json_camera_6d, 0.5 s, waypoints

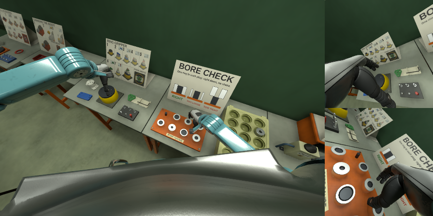R 185 87 717, 0 53 85, -16 -84 52, 56, tips 15 11 124, 21 82 125, 4 82 125. L -258 -117 565, 0 53 85, 11 84 -53, 96, tips 15 12 123, 21 -106 124, 4 -106 125. Base. Camera 1623, 0 -53 -85
{"right": {"position": [0.185, 0.087, 0.717], "rotation": [-0.988, 0.133, -0.080, -0.155, -0.837, 0.524], "gripper": 0.056, "thumb": [0.015, 0.011, 0.124], "index": [0.021, 0.082, 0.125], "middle": [0.004, 0.082, 0.125]}, "left": {"position": [-0.258, -0.117, 0.565], "rotation": [0.994, -0.092, 0.057, 0.109, 0.840, -0.531], "gripper": 0.096, "thumb": [0.015, 0.012, 0.123], "index": [0.021, -0.106, 0.124], "middle": [0.004, -0.106, 0.125]}, "base": [0.000, 0.000, 0.000]}

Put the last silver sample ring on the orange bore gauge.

{"right": {"position": [0.386, 0.105, 0.705], "rotation": [-0.980, -0.166, 0.114, 0.201, -0.831, 0.519], "gripper": 0.056, "thumb": [0.015, 0.011, 0.124], "index": [0.021, 0.083, 0.125], "middle": [0.004, 0.083, 0.125]}, "left": {"position": [-0.258, -0.117, 0.565], "rotation": [0.994, -0.092, 0.058, 0.109, 0.840, -0.531], "gripper": 0.096, "thumb": [0.015, 0.012, 0.123], "index": [0.021, -0.106, 0.124], "middle": [0.004, -0.106, 0.125]}, "base": [0.000, 0.000, 0.000]}
